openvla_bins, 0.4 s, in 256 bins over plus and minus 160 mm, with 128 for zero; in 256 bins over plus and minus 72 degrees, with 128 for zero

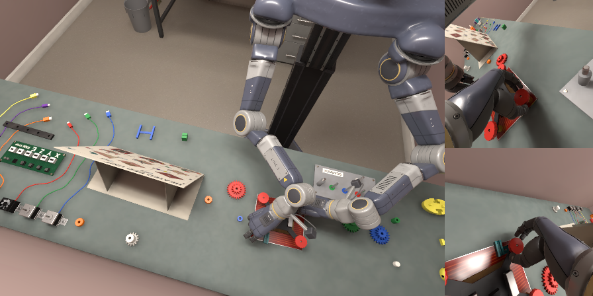R 128 294 837, -3 47 88, -86 44 -27, 40, tips 15 18 124, 24 73 125, 6 74 125, -10 43 56, -22 42 51. L 300 218 886, -3 47 88, 87 45 -20, 41, tips 15 -19 125, 24 -74 125, 6 -74 126, -10 -42 56, -22 -42 51. Base. Camera 921, 3 -47 -88

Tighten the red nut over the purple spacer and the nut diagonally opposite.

128 128 128 131 95 67 125 128 126 128 128 129 128 128 129 128 128 127 129 128 128 128 128 128 128 130 96 66 127 128 130 128 128 127 128 128 127 128 128 129 133 128 129 131 128 128 128
